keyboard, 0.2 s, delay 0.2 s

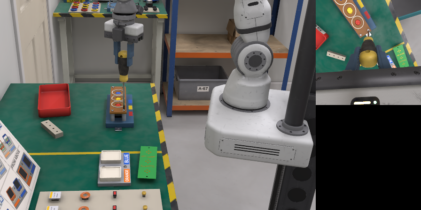R -90 457 1205, -1 100 0, 92 1 -39, 31. Base. Camera 691, 2 45 89, 100 -4 0

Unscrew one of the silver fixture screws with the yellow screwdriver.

> w1 e24 x31
